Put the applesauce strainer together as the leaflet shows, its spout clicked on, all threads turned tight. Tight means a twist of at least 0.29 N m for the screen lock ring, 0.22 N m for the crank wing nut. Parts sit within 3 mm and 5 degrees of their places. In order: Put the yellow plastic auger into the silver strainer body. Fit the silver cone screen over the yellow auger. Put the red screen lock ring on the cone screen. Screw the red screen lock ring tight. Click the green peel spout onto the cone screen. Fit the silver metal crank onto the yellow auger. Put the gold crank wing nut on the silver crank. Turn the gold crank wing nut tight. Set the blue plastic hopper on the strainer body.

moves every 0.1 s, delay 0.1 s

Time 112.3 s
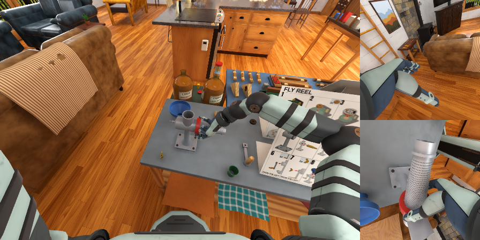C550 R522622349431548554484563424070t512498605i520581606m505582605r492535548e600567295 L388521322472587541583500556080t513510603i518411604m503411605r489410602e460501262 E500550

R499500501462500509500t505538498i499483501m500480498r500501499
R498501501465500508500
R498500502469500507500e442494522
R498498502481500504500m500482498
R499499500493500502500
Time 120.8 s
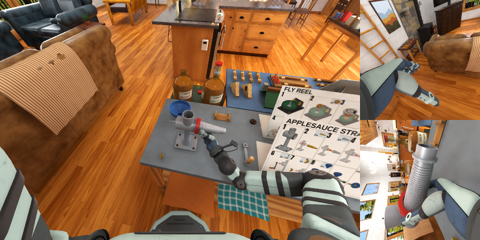C550 R523623348431453555516564575081t513489603i520589604m505590605r492534555e604603279 L388521322472587541583500556080t513510603i518411604m503411605r489410602e461501262 E500550

hold
hold
R497499500t500507502i500498501m501497500
R495498501t500510501i500494501m501494500
R496498500499500501500i500491501m500491500
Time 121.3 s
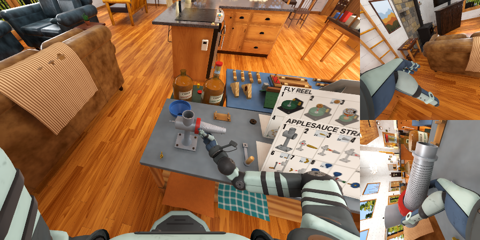C550 R522623348431453555516564575081t513493604i520587605m505588605r492534555e603605279 L388521322472587541583500556080t513510603i518411604m503411605r489410602e461501262 E500550

R498499499497500501500t499501500i500495500m500495500
R499499499491500502500t499499500i500501500m500495500
R499498498483500503500t500510501i500497501m500497500
R499497498476500505500t501527501i500489502m500491500r500500498
R499496498472500506500t503540497i499482501m499484499
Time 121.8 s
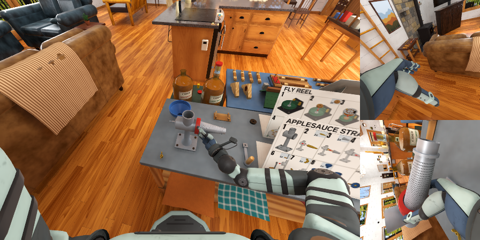C550 R521622348433461563513578562073t512496604i520582606m506582605r492534555e605601279 L388521322472587541583500556080t513510603i518411604m503411605r489410602e461501262 E500550

R499496499471500507500t504541495i499482500m499481498r500500497
R499497500471500507500t505539496i498482501
R499497500471500506500t505537496i498482501m500482499r500500498
R499496501468500506500t505535497i498483501m500483499r500500498
R499496502463500508500i498484501m500484499r500500498
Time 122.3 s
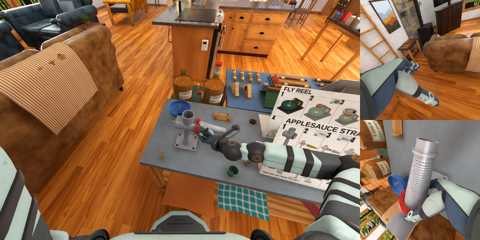C550 R520622348435491576502599514070t512499605i520581606m505582605r492534551e611582282 L388521322472587541583500556080t513510603i518411604m503411605r489410602e461501263 E500550

R500496502460500509500r500500498e490474516
R500496502459500509500t505534497r500500498e487481517
R500497502458500508500e483485519
R500497503459500509500
R500498503459500509500t506534497r500501499
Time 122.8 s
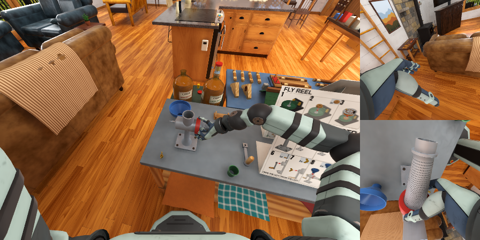C550 R521621349433535566488582445070t511499604i520581606m505582605r492534548e606569290 L388521322472587541583500556080t513510603i518411604m503411605r489410602e461501263 E500550

R500499503459500509500
R500500503460500509500
R500501502462500508500t507533497r500501499
R499502501464500508500t507533498i499485501m500485499
R498501502467501508500t507533498r499501499
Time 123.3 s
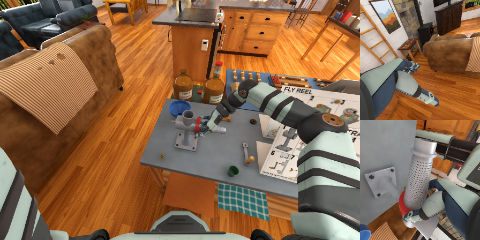C550 R521621349426560530480523405070t512498604i519581606m504581605r492535547e589565303 L388521322472587541583500556080t513510603i518411604m503411605r489410602e461501262 E500550

R499500502474501506500t507532498i499486501m501486499e451498516
R499500500487500502500i499487501
Rt506530499m500486500
Rt506529499
Rm500487500
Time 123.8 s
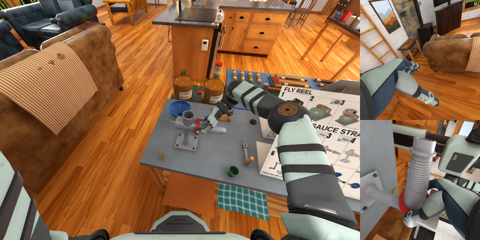C550 R521621349422562511479492402070t513498604i519581606m505582605r491536546e571563309 L388521322472587541583500556080t513510603i518411604m503411605r489410602e461501261 E500550

Rt503518501i499492501m500492500
R500500498t501503500i500499500m500499500
R502500498501500500500t500499500i500501500m500501500
R503499497504500500500
R503499496510501499500i500501500m500501500
R503500494520500496500t501500500i500501500e538503487
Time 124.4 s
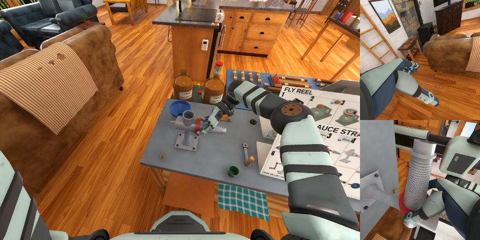C550 R522621349423562514479496402075t512496604i519583605m504583605r491536546e572563309 L388521322472587541583500556080t513510603i518411604m503411605r489410602e461501261 E500550

R502500494527500494500t500498500i500503500m500504500e550506479
R501499494533500493500t500493499i500505499m501506500r500499504
R500500495539500491500t500493498i500504499r501498505
R499501495543500490500t500497499r501498506
R498502496544500490500r500499505
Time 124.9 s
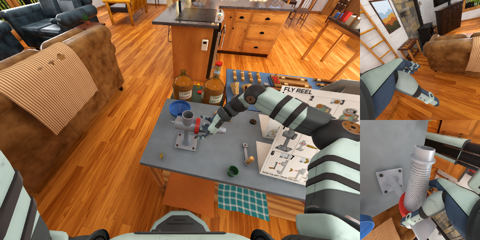C550 R523621348430552549483554418081t513489603i519588605m505589605r491534551e596566297 L388521322472587541583500556080t513510603i518411604m503411605r489410602e461501262 E500550

R498504496545500490500
R499505496546500490500r500500502
R499504497544500491500
R498504498541500491500
R498504499533501492500e506529489
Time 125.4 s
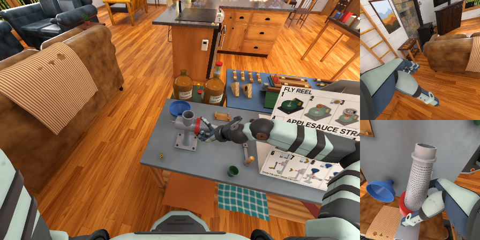C550 R522622348435509575496599486081t513489603i519589604m505589605r492534555e609571285 L388521322472587541583500556080t513510603i518411604m503411605r489410602e461501262 E500550

R500503499518501496500
R500502499
hold
hold
hold
hold
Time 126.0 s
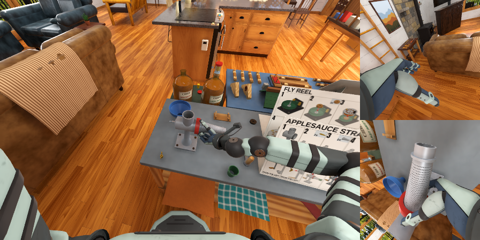C550 R522622348436494576501600509081t513489603i519589604m505589605r492534555e611579282 L388521322472587541583500556080t513510603i518411604m503411605r489410602e461501262 E500550

R498499500t500507502i500496501m500498500
R496499501t500510502i500493501m500494500
R496499502499500500500t500509501i500493501
R497499501497500500500t500503500i501495500m500495500
R498499499492500501500t500500501i501498500m500495500
R498498499486500503500t500509501i500498500m500497500
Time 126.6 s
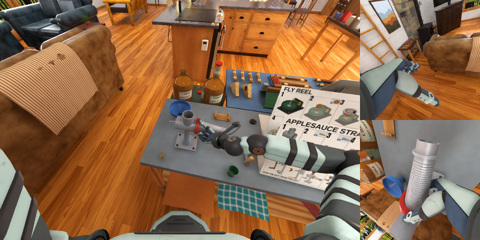C550 R521622349436496577501600507074t513496604i520582605m505583605r492534555e610578283 L388521322472587541583500556080t513510603i518411604m503411605r489410602e461501262 E500550

R498497500477500505500t501525501i499491501m500491500r500500498
R499496500471500507500t502538497i498483501m500485499
R499496499470500506500t503541496i498480501m500482499r500500497
R499497499473500505500t504538496m499481499
R499498499484500503500t505536497i497481501m499482499r500500498
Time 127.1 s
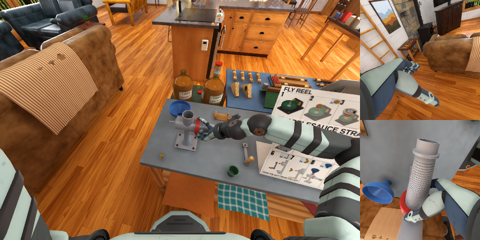C550 R521622349435521573492594466070t511499605i521581605m506582605r492534553e607570288 L388521322472587541583500556080t513510603i518411604m503411605r489410602e461501262 E500550

R498499499494500502500r500500498
Rt507537496i497481501m499481498r500500498
Rt507539495i497480500m499480498r500500498
R498499498498499500500
R498499499489499502500t507539495r500501498
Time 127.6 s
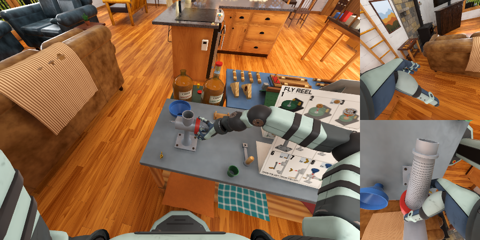C550 R521622349434529570489588453070t511499605i521581605m506582605r492534550e605568289 L388521322472587541583500556080t513510603i518411604m503411605r489410602e461501262 E500550

R498498500479500505500t507538496i497480501m499481498
R499497500474500506500t508536497i497482501m498483499
R498497500475500506500t511534498i497483501r500501499
R497499500483500504500t514534498
R497500501t517534497m499484498r500501499
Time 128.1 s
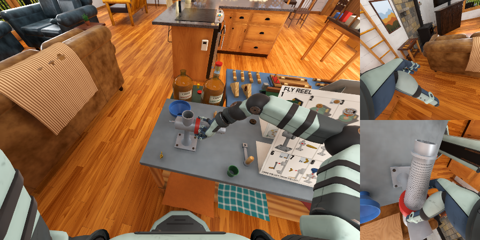C550 R521621349432545558484568429069t506499604i521580606m506581606r492535548e601566294 L388521322472587541583500556080t513510603i518411604m503411605r489410602e460501262 E500550

Rt519534497m498484498
hold
R497502501498500500500t514525500i497487501m498488499
R497502501502500499500t505508502i498496501m500496500
R497502501506500498500t499500500i500501500m500501500
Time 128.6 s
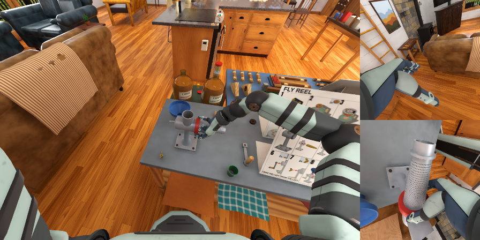C550 R521621349431546556484565426069t505499604i522580606m506581606r492536547e600566295 L388521322472587541583500556080t513510603i518411604m503411605r489410602e460501263 E500550

R497502500511500497500
R498502500516500496500t499501500i500501500m500501500e509506494
R501500496517500496500t499500500i500501500m501501500
R505497492515500497500t499499500i500503500m501503500
R511494486509500498500t502494499i500506499m500506500r500499503
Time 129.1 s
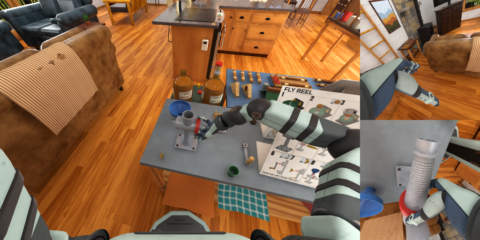C550 R521622348433536565488581443074t505496603i522582606m505583606r492536547e604567290 L388521322472587541583500556080t513510603i518411604m503411605r489410602e461501262 E500550

R516492482t505493500i499505499r500499504
R515493484501500500500t506495500i498503499r500499505
R510495488t505499500r500499505
R505497494r500499504
R501498498r500499503
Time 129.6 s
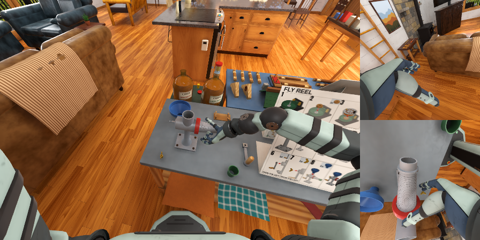C550 R528619341434531568489586450081t511489603i520589604m506589606r492534552e612567282 L388521322472587541583500556080t513510603i518411604m503411605r489410602e461501262 E500550

hold
Rr500500501
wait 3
R500499499
hold
hold
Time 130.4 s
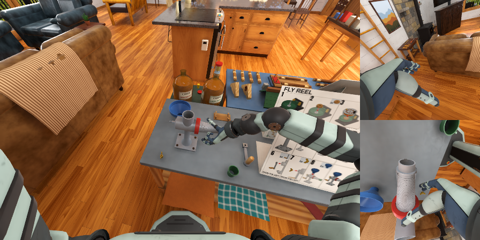C550 R528618341434531568489586450081t512490603i520589604m506589606r492534555e612566281 L388521322472587541583500556080t513510603i518411604m503411605r489410602e461501262 E500550

hold
R500493496
R502485493
R504473490
R504462489501499501500
R503456492
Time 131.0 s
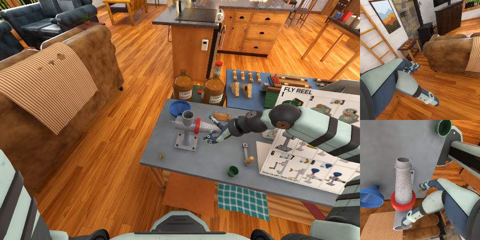C550 R530610338434531568489586450081t512490603i520589604m506589606r492534555e614564279 L388521322472587541583500556080t513510603i518411604m503411605r489410602e461501262 E500550

R501455498
R498457505e493485506
R494462509
R493473508499500499500
R493484505499501499500
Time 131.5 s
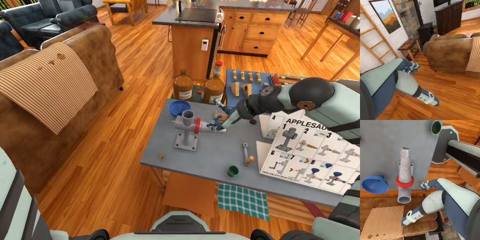C550 R530588340433531568489586450081t512490603i520589604m506589606r492534555e612555279 L388521322472587541583500556080t513510603i518411604m503411605r489410602e461501262 E500550

R496492501
R499497499
hold
hold
hold
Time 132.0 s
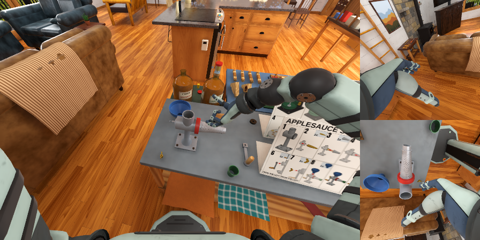C550 R529585341434532568489586450081t512490603i520589604m506589606r492534555e610552281 L388521322472587541583500556080t513510603i518411604m503411605r489410602e461501262 E500550

hold
hold
R499500499
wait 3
B500497498
R499499499 B501489491
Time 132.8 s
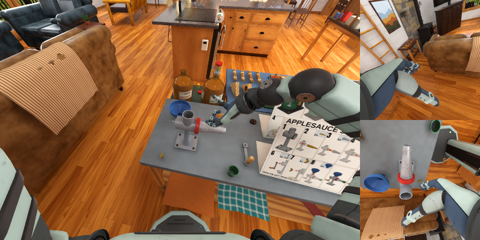C550 R528586341434532568489586450081t512490603i520589604m506589606r492534555e610552281 L388521322472587541583500556080t513510603i518411604m503411605r489410602e461501262 E500550

B502477481
B502465471
B502455463
B502448458
B502444455
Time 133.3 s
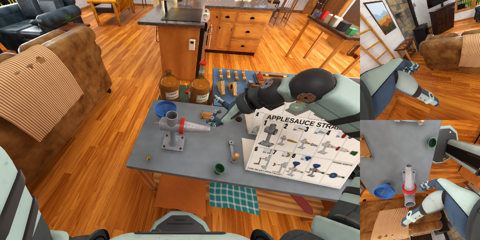C550 R529586341434532568489586450081t512490603i520589604m506589606r492534555e612552280 L389521322472587541583500556080t513510603i518411604m503411605r489410602e463501262 E500550

B502444454
B502446455
B502452460
B502460467
B502470475
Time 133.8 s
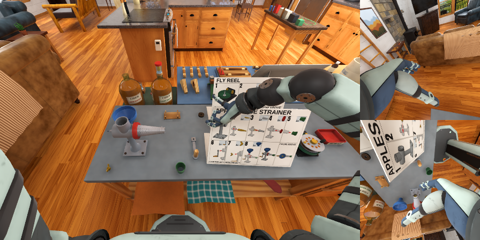C550 R528586341434531568489586450081t512490603i520589604m506589606r492534555e609552280 L388521322471587541583501557080t513510603i518411604m503411605r489410602e460501262 E500550

B501482485
hold
hold
hold
hold
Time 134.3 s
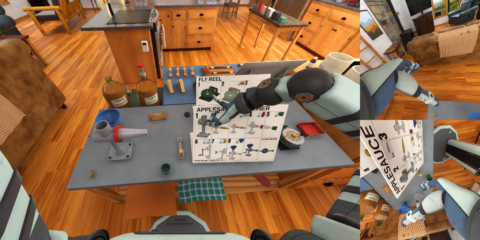C550 R527585341434532568489586450081t512490603i520589604m506589606r492534555e609552281 L387521322472587541582500557080t513510603i518411604m503411605r489410602e459501262 E500550

hold
hold
hold
hold
hold
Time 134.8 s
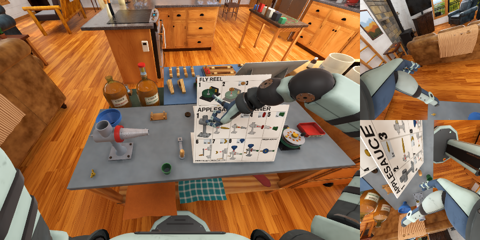C550 R528586341434531568489586450081t512490603i520589604m506589606r492534555e610552281 L388521322472587541583501556080t513510603i518411604m503411605r489410602e460501262 E500550

hold
R495498496504496498500t501504502i500498501m500498500
R490497493508490496500t501506502i500494501m500494500
R485500491513483493500i500491501m500491500
R481504489518477490500t500503500i500495500m500496499
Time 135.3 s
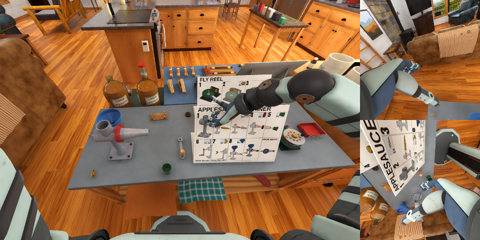C550 R526585340430530565495589454081t513493604i520586605m505587606r492534555e610551281 L388521322472587541583500556080t513510603i518411604m503411605r489410602e461501262 E500550

R480508489521473489500i500497500m500496500
R481512490521470489500i500498500m500497500
R484515491521470489500t500501500
R484516491521470490500t500503500
R484518491521469490500i500499500m500498500e492508511
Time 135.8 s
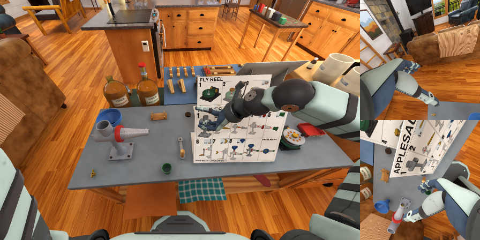C550 R516590334410526534526596495069t513497605i520579606m505579605r492534555e607551284 L388521322472587541583500556080t513510603i518411604m503411605r489410602e461501262 E500550

R484519492521468490500t500512501i500495500m500494499r500500498
R483519492522467490500t500500499i500501500m500501500r500501500
R483519492522468490500t500502500i500499500m500499500r500500501
R483520491521468490500t500496499i500503500m500503500r500500501
R483520491521468490500
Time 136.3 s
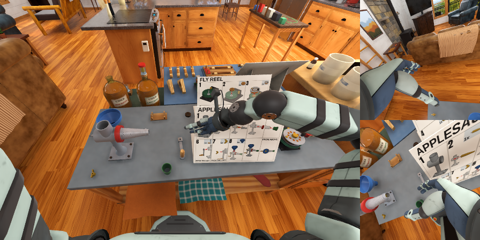C550 R507601328408539491529582550062t513502605i520577606m505577605r492534555e603553290 L388521322472587541583500556080t513510603i518411604m503411605r489410602e461501262 E500550

R483520491521468491500
R483520491521468491500e485506514
R483521491521467491500e483507515
R482521490522467491500
R482522489522467491500
